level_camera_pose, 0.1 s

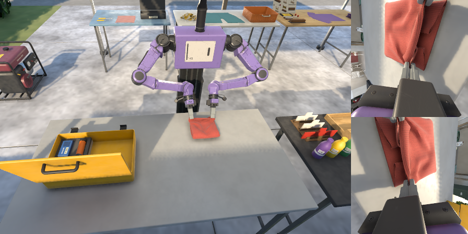R 139 949 969, 17 74 -65, 8 -67 -74, 4. L 289 949 983, -4 74 -68, -8 67 74, 4. Base. Camera 999, 2 70 71, 100 -3 0
R535737492517574435508433426004 L572737496496574432492567574004 B500500500

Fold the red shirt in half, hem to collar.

R534739494517572433508431428000 L572739497497572431492569572000
